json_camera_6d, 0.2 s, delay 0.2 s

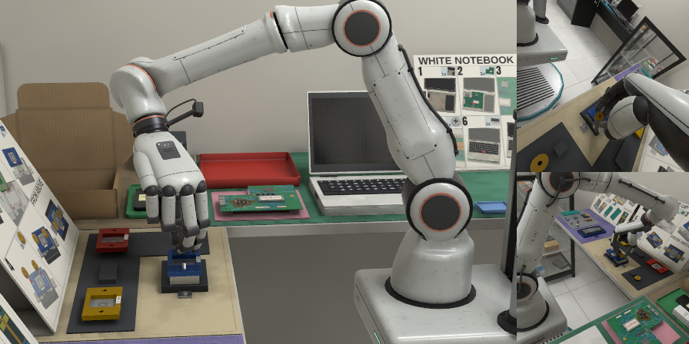R -135 120 1538, -1 95 31, 50 27 -82, 20, tips 21 43 177, 34 86 178, 9 84 178, -14 57 94, -30 56 85. Base. Camera 648, 1 -95 -31
{"arm": {"position": [-0.135, 0.120, 1.538], "rotation": [0.868, -0.146, 0.476, 0.497, 0.273, -0.823], "gripper": 0.020, "thumb": [0.021, 0.043, 0.177], "index": [0.034, 0.086, 0.178], "middle": [0.009, 0.084, 0.178], "ring": [-0.014, 0.057, 0.094], "little": [-0.030, 0.056, 0.085]}, "base": [0.000, 0.000, 0.000]}

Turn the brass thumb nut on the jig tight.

{"arm": {"position": [-0.135, 0.121, 1.538], "rotation": [0.936, -0.107, 0.336, 0.353, 0.292, -0.889], "gripper": 0.002, "thumb": [0.022, 0.054, 0.174], "index": [0.033, 0.080, 0.177], "middle": [0.009, 0.081, 0.176], "ring": [-0.014, 0.057, 0.088], "little": [-0.029, 0.057, 0.078]}, "base": [0.000, 0.000, 0.000]}
